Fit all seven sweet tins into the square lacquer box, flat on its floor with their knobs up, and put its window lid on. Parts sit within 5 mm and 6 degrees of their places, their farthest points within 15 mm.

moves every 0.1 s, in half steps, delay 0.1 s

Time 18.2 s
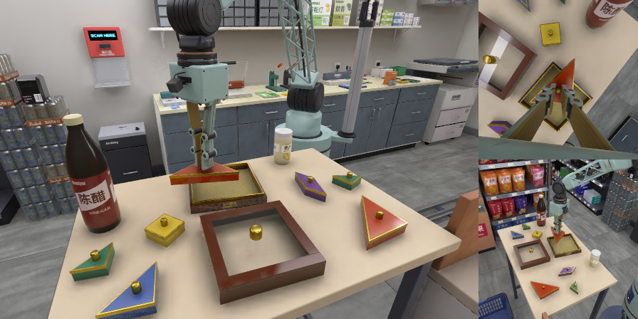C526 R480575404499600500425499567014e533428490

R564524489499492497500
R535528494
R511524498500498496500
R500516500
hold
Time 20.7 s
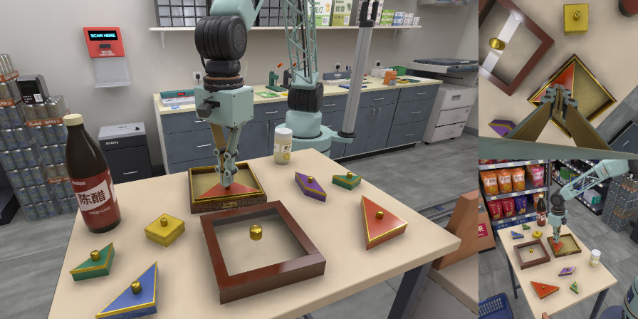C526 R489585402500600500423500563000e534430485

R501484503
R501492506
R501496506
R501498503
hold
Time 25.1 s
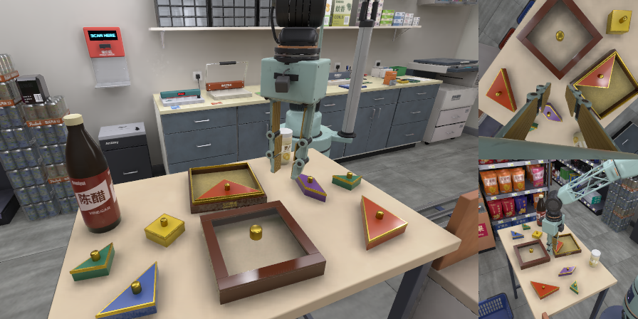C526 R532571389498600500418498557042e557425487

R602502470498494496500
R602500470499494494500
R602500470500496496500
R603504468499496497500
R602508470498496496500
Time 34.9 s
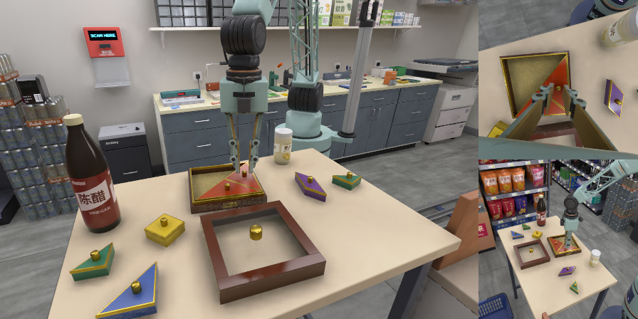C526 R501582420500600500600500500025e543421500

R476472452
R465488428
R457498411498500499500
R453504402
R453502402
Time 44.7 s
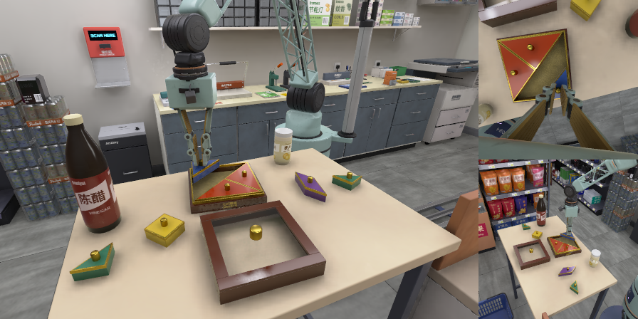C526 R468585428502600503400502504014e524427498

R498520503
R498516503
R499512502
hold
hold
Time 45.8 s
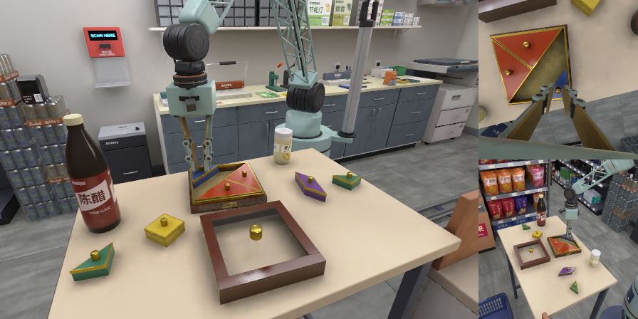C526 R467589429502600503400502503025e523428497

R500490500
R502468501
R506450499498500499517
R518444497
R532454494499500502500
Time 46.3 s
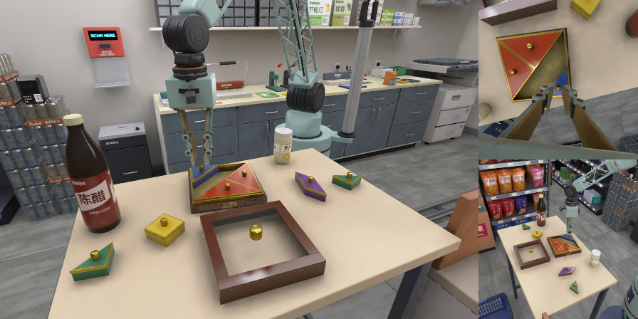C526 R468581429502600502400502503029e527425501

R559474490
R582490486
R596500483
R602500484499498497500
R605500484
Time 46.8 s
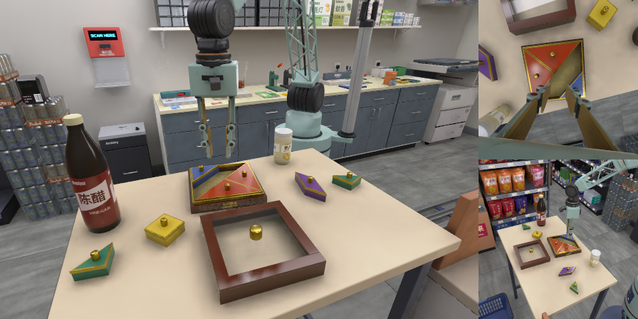C526 R488576425500600502400500503042e540420504

R607500485
R608500483499500497500
R608498483499498497500
R606500482498498496500
R606502482
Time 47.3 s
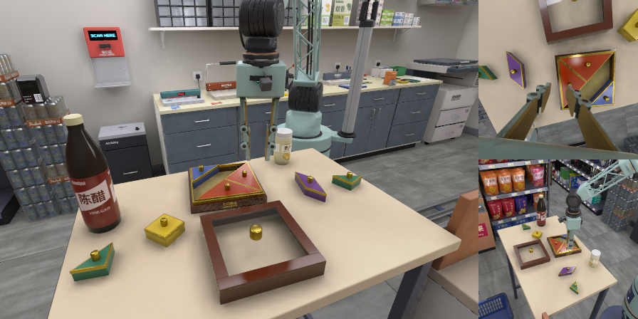C526 R517576420499600501400499502042e553417505

R605500484498498496500
R603500483
R592504485
R577508487
R551524490
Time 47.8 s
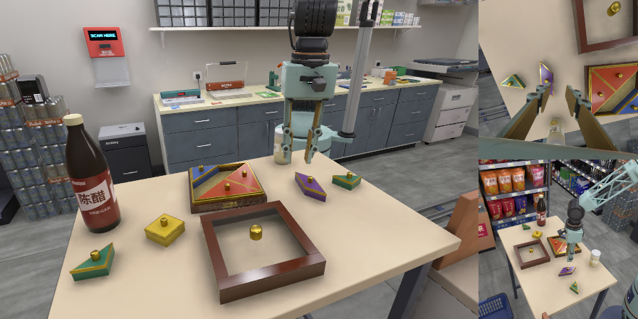C526 R543576416498600501400498501042e564416504

R529536495
R509536496
R503524499
R500512500
R500506500498500499500
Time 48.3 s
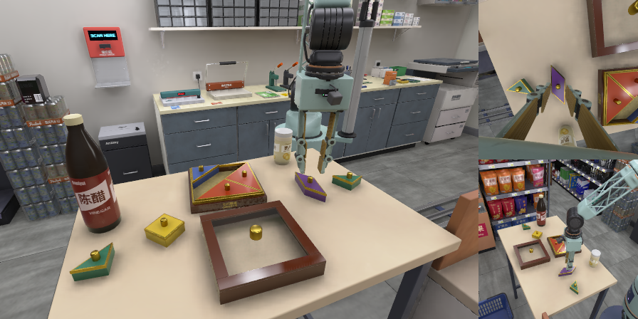C526 R549583415500600501400500501042e564418499

R500502500
hold
hold
R500508500500500500486
R500518500
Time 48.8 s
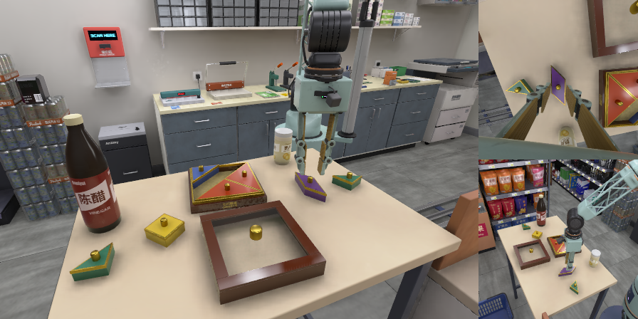C526 R549584415500600500400500501042e564419499

R500526500
R500526500
R500520500
R500514500500500500472
hold
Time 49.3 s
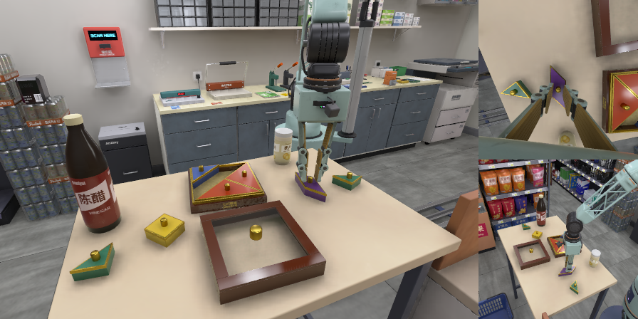C526 R549590415500600500400500501019e563420495

R500504500
hold
hold
R500498500
R500490500
R496468502500502500500
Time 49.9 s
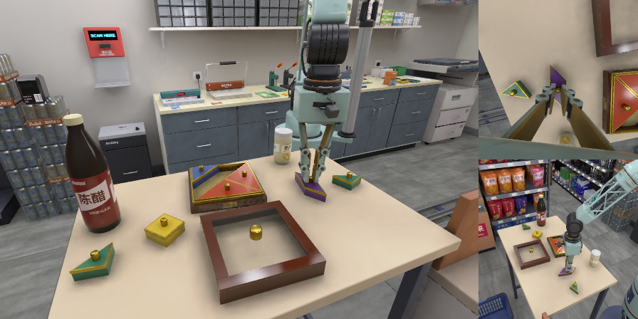C526 R549590415500600500400500501014e563420495

R490448505500508500500
R475440510500518500500
R459446512500528500500
R449460513502534501500
R444474517502536501500
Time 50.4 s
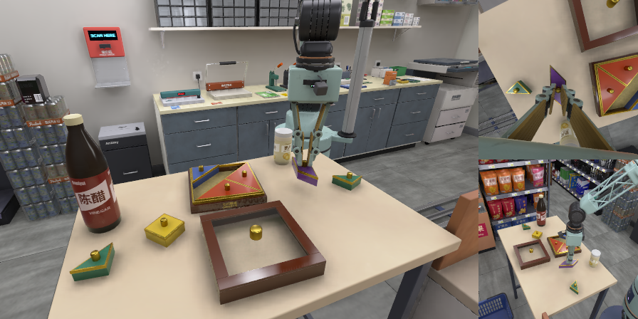C526 R541576417501600499402501520014e562416506

R445486515502536501500
R446490518502536501500
R447494516501536503500
R446496518501538503500
R446498518501538503500
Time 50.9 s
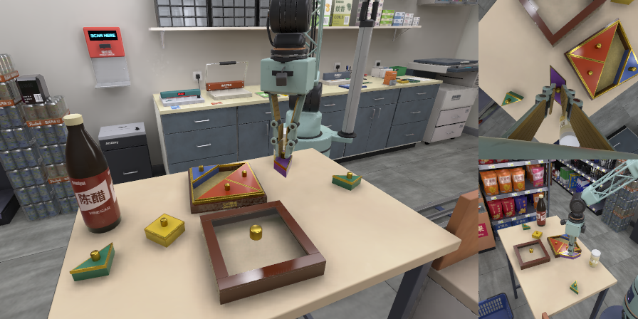C526 R527573422501600499415502553014e556415510

R445500515502536504500
R445502515503536502500
R447502516502536501500
R446500518501536503500
R448500519501536503500
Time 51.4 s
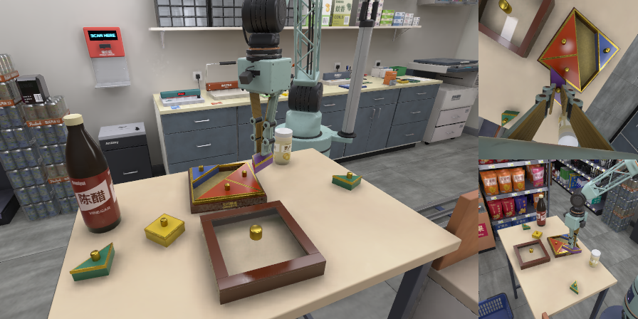C526 R512573427502600500438501579014e551416511

R447500516501536503500
R447502516501538503500
R446504518501538503500
R446506518501536503500
R449508517502534501500
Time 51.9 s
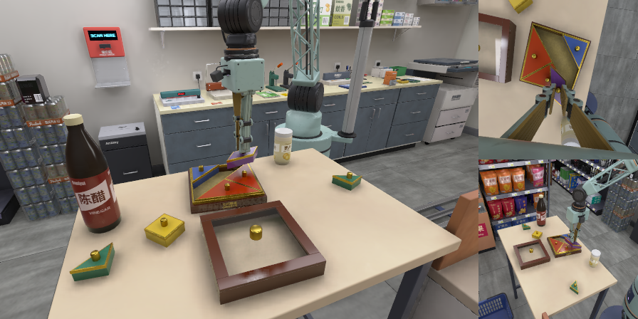C526 R497574432501600499469501595014e544416512

R453512515502534501500
R459516512502528504500
R470518510501520503500
R482520505501512503500
R492520502
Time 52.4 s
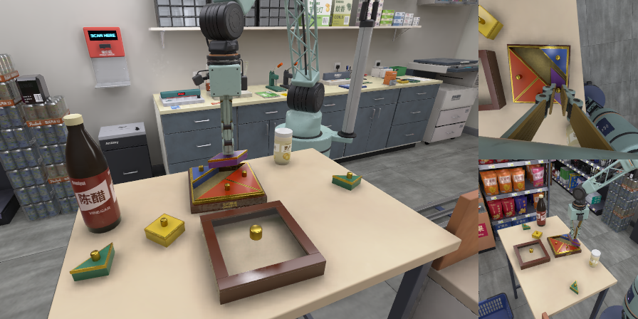C526 R488579435501600500492500600014e539418509

R498512499501502503500
R500504500
hold
hold
R500504500
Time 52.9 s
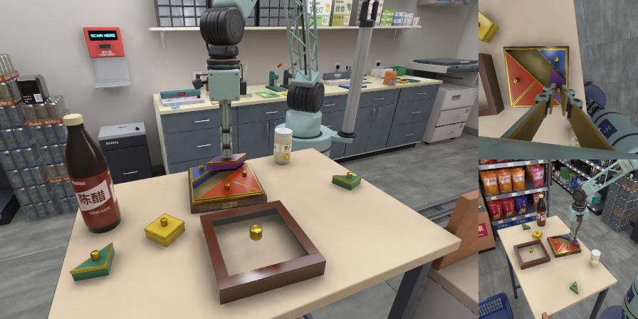C526 R488580435500600500493500600014e538419509

R500506500
R500510500
R502512501
R502518501
R502522501
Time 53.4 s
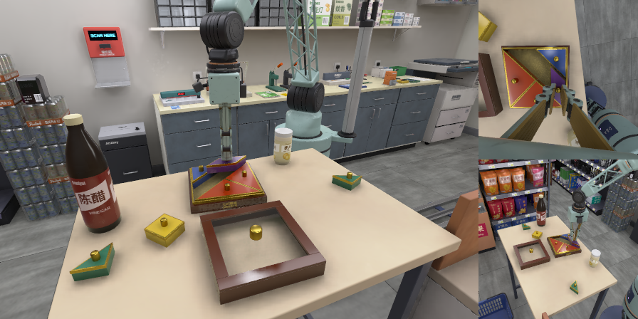C526 R488583435500600500493500600014e537420507

R501522503
R502520504
R502516504
R502512501
R500506500
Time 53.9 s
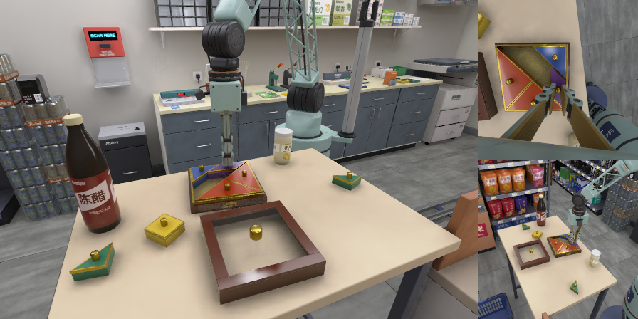C526 R488588436500600500493500600014e536421505

hold
hold
R500500500500500500511
hold
R500498500
hold
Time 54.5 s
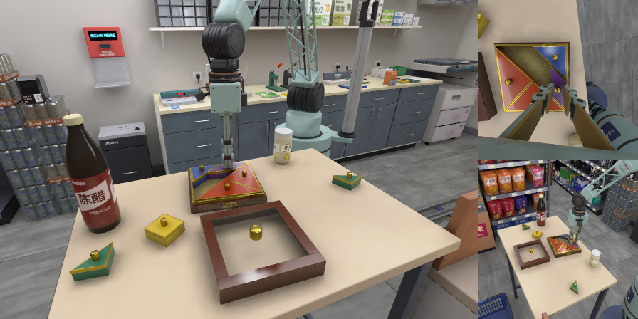C526 R488588436500600500493500600025e536421505

R500496500
R502492501
R507472500
R518456497500500500517
R550458492
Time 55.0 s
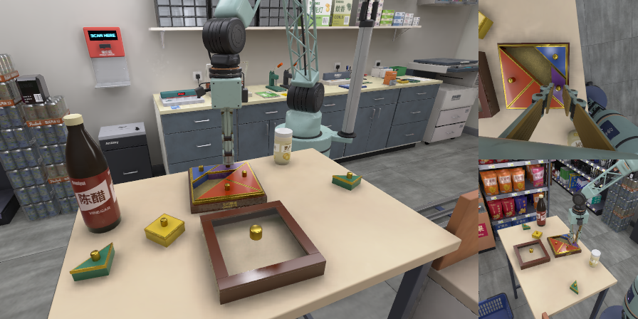C526 R490583436500600500493500600025e539419508

R580472487500502500500
R602486484
R611494485499502497500
R612500484499504497500
R612500484
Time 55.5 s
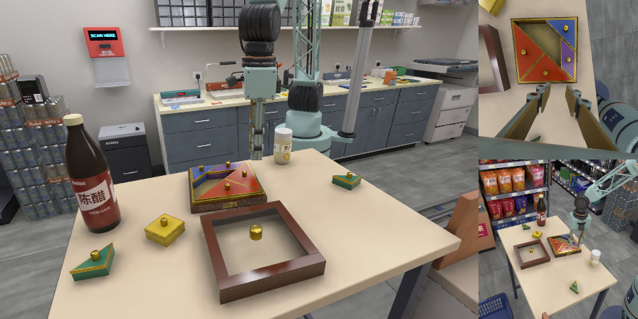C526 R516579431498600500495500600042e553415511

R613500482500502496500
R613500482
R612502484499502494500
R614500485499504494500
R612500484
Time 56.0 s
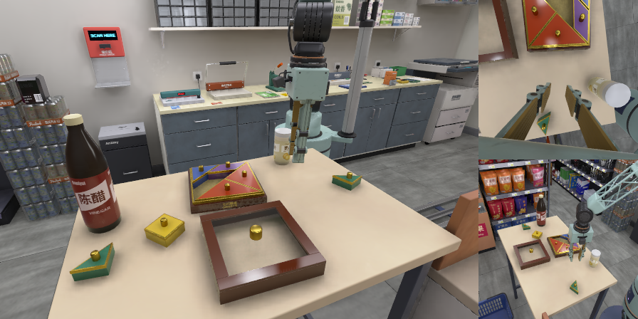C526 R546579426497600500498500600042e565414511

R613502482500502493500
R611504483500502493500
R606506482499502494500
R590512486499502494500
R567516491
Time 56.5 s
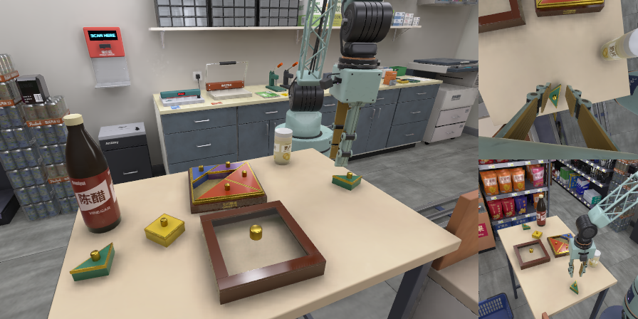C526 R574580422497600500500500600042e575415508

R540520492
R519520496
R506514499
R500506500
R500502500
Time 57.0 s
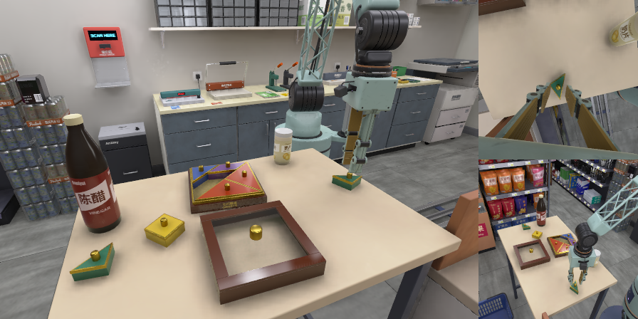C526 R580584421500600500500500600042e577416504

hold
hold
R500508500500502500486
R500518500
R500526500
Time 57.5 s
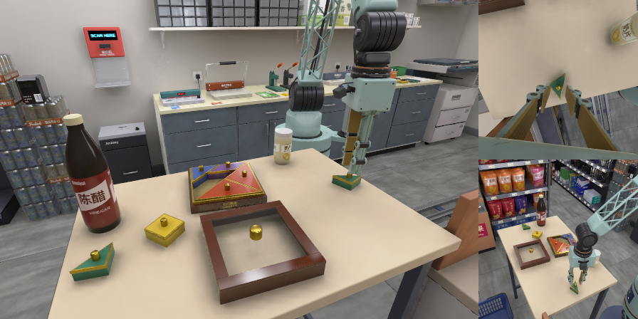C526 R580586421500600500501500600034e577416503

R500526500
R500520500
R500512500500500500472
R500506500
R500504500
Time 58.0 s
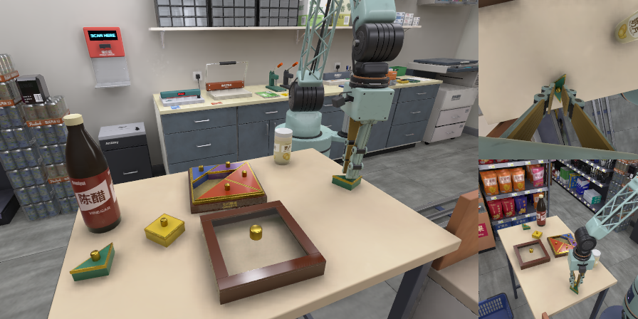C526 R580590421500600500501500600014e577418500

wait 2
R500500500
R500492500
R496468500
R488446500500498500500
R463436502500496500500
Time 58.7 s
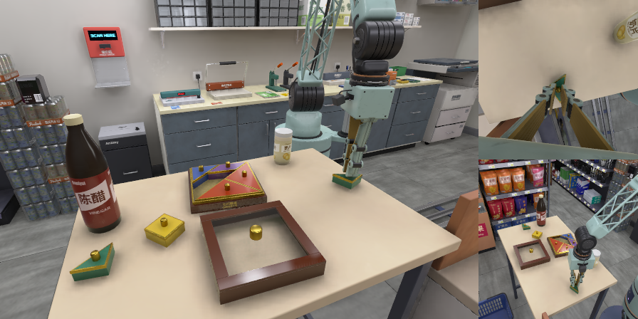C526 R579586421500600500501500600014e576416505

R438440501500496500500
R413452502503494499500
R399472502502492501500
R392488502501492503500
R391496504501492506500
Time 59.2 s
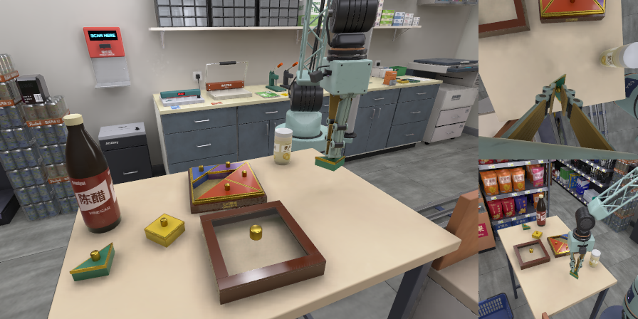C526 R559573421503600499495501600014e567413512

R391502504501492506500
R389504503501492506500
R389502503501492506500
R390502501501492506500
R389502503501492506500
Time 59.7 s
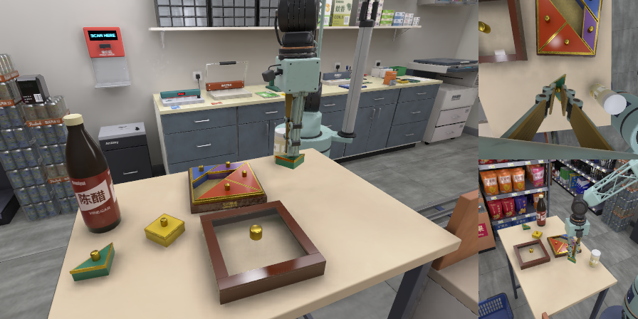C526 R530573423503600500487501599014e556415510

R389502503500492507500
R391502504500492507500
R391504504500492504500
R392510502500492504500
R397514501500492504500
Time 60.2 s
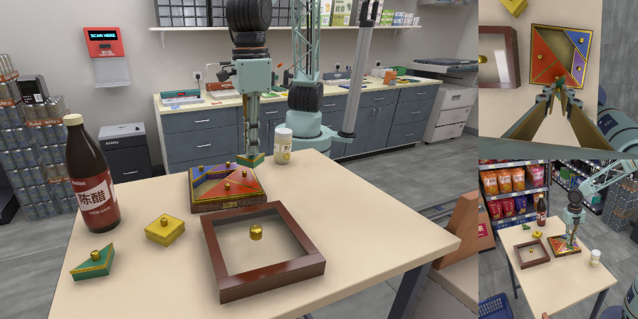C526 R500573424502600499480501598014e543419506

R421520502501494506500
R444524502501496506500
R471526501
R488522500500498504500
R497514501
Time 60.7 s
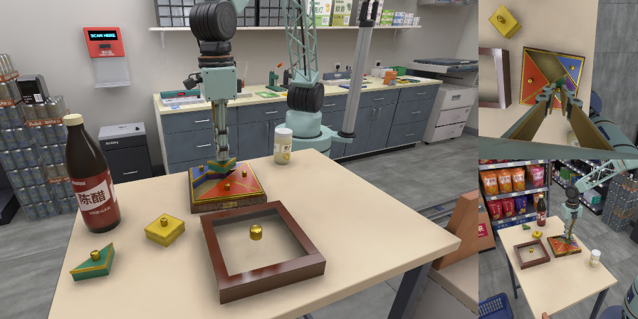C526 R484579425501600500476500597014e535422502

hold
R500502500
hold
hold
R500504500
R500508500
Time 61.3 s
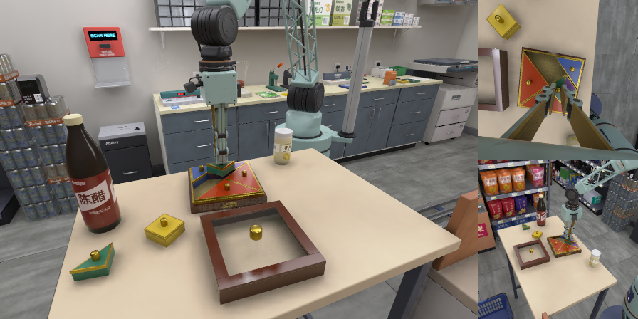C526 R484580425500600500475500597014e535422502

R500510500
R500512500
R500518500
R502522501
R502522504
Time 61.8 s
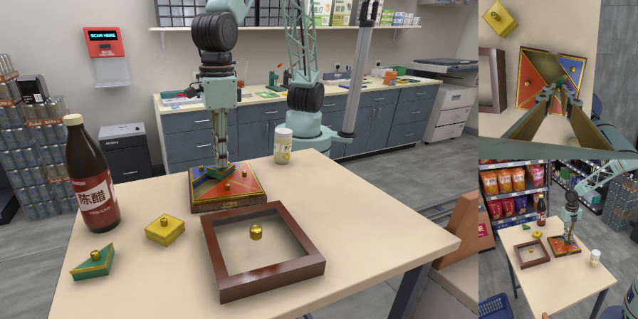C526 R484585425500600500475500597014e534424500

R504520505
R503516502
R502512501
hold
R500502500
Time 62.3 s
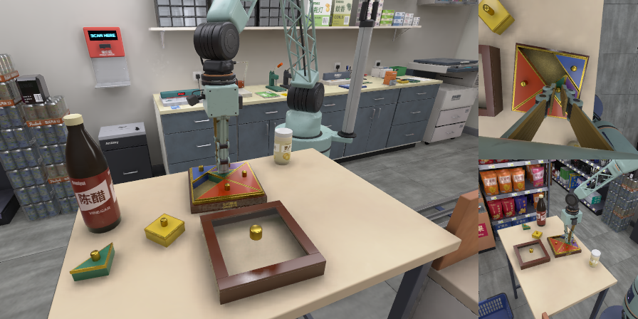C526 R485588425500600500475500597014e533424498

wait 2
R500500500500502500511
hold
R500498500500500500500
hold
R500496500
R500490500
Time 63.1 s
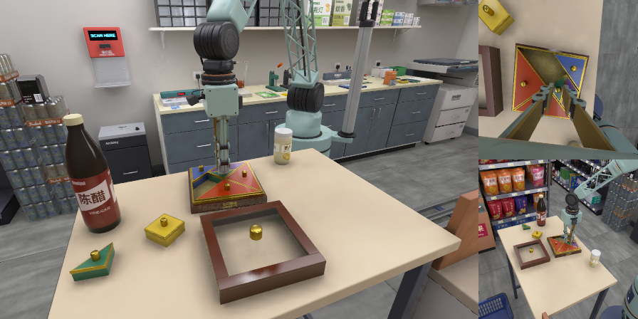C526 R485588425500600500476500597025e533424498

R500468500
R498444496500500500517
R490430486
R481436474
R468462454
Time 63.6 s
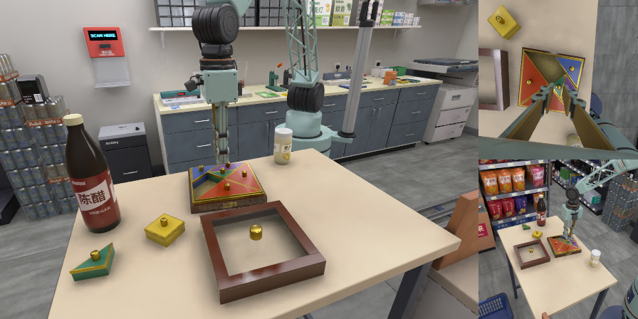C526 R483576423500600499476501597033e536421503

R456484434
R446500418
R440504412
R438504408
R437504405
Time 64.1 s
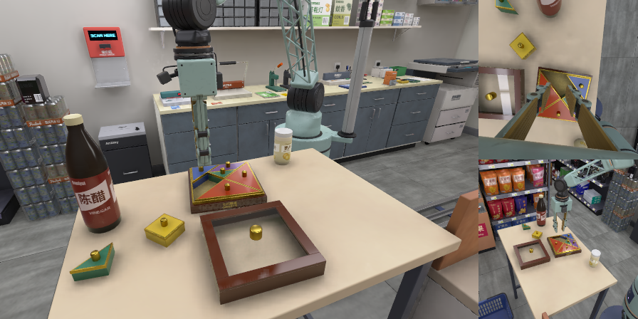C526 R470572404501600501476499597042e525432488

R437502405
R437504405
R436504407
R436504407496498502500
R436506407
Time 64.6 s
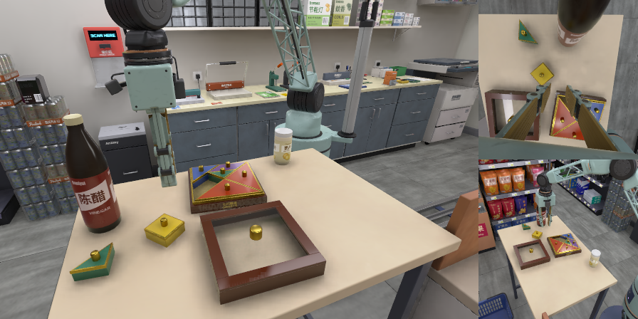C526 R453571379501600502476499597042e513450469

R437506405
R438506408
R440508412
R444518420
R452528427
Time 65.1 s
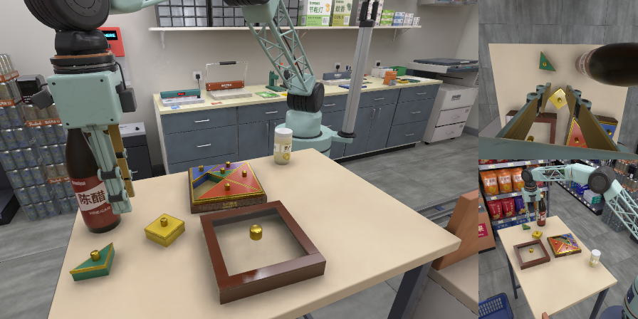C526 R437572356502600502475499597042e500477450

R459536438
R470546455
R479546473
R490538486
R498524496
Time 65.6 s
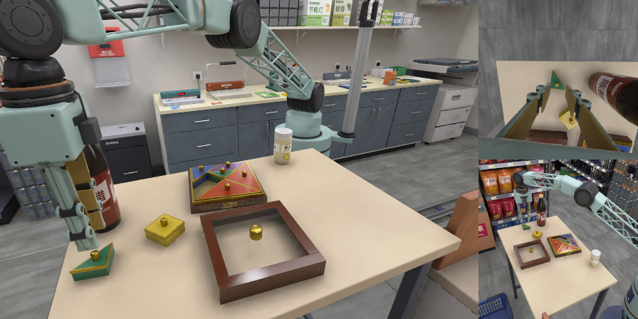C526 R428582344501600501475499597042e493496441

R500510500
hold
hold
R498508499500500500486
R499518497
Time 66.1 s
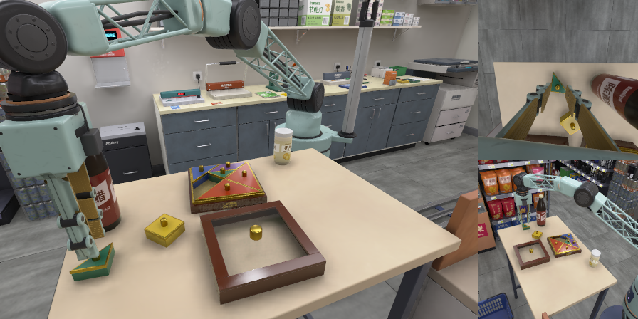C526 R428584344500600500475500597042e494495441

R501528498
R502526501
R500520500
R498514499499500502472
R500506500
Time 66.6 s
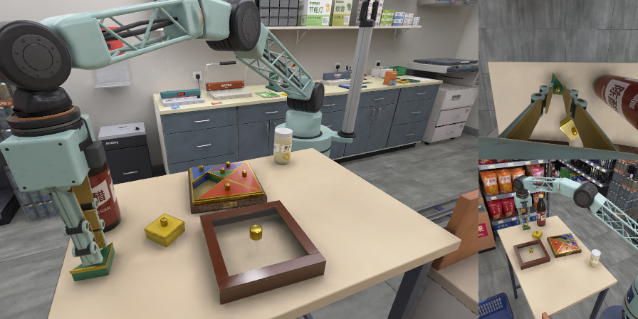C526 R428591343501600500475500597025e494496441

hold
R500502500
hold
hold
R500496500
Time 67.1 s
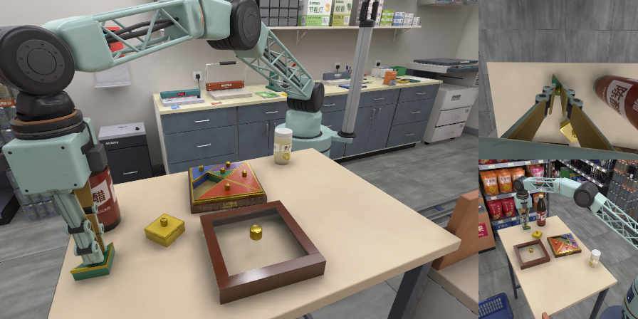C526 R428591343500600500475500597014e494495441

R500490500
R502468504500498500500
R507448512500496500500
R521436530501490498500
R534440550501482498500
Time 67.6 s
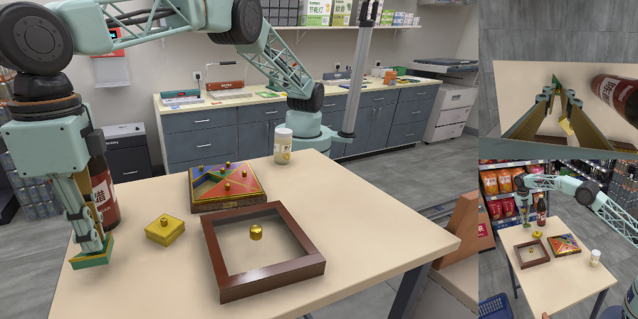C526 R430582346500600500471500596014e496487444

R545454567501476498500
R552470575500472500500
R554486579503470499500
R560492585504470498500
R560496588504468498500
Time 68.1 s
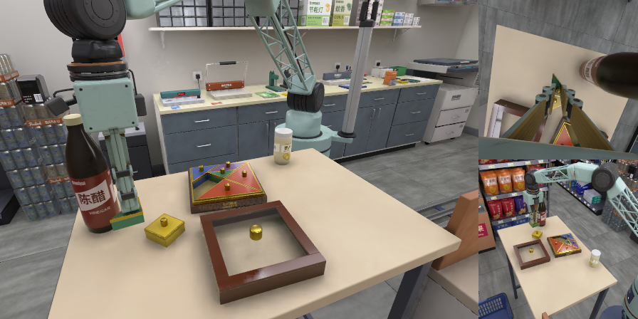C526 R444575366499600498447501585014e508458462

R562496589504466498500
R560498588504468498500
R560500588504468498500
R560502585504468498500
R559506583505470496500
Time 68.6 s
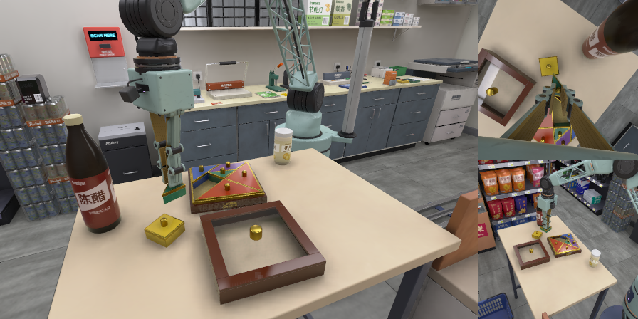C526 R461575390499600498424501565014e521438480

R547514568507474497500
R534522550504480498500
R521524527504490498500
R508522510504496498500
R502516501
